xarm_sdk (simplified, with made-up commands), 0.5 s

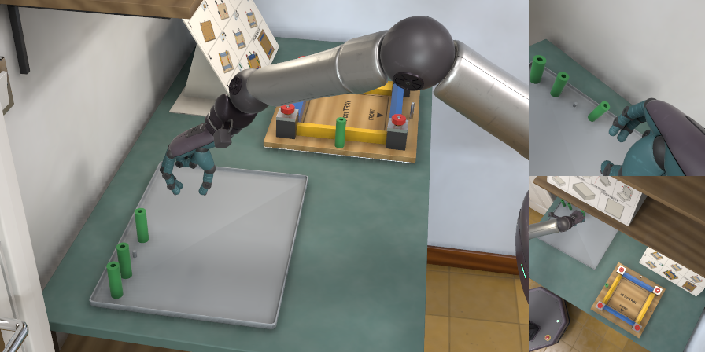R 733 -100 922, 1 1 -100, 100 -2 1, 33, tips 15 23 124, 24 71 125, 6 70 125, -10 40 66, -22 39 59. Base. Camera 401 1027 1755, 14 -81 -57, -99 -17 0
arm.set_servo_cartesian([732.7, -100.5, 921.8, 179.6, -0.3, 89.0])
arm.set_gripper_position(291)
arm.move_thumb(14.9, 22.7, 123.9)
arm.move_index(23.8, 70.7, 124.9)
arm.move_middle(6.3, 70.5, 125.1)
arm.move_ring(-9.8, 40.4, 66.2)
arm.move_little(-21.5, 39.0, 59.3)
base.move(0.0, 0.0, 0.0)

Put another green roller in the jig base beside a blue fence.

arm.set_servo_cartesian([814.5, 13.5, 916.2, 180.0, 0.0, 89.0])
arm.set_gripper_position(292)
arm.move_thumb(15.1, 23.0, 123.9)
arm.move_index(23.8, 70.5, 124.8)
arm.move_middle(6.4, 70.4, 125.1)
arm.move_ring(-9.9, 40.2, 65.5)
arm.move_little(-20.8, 39.1, 58.5)
base.move(0.0, -0.2, 0.0)
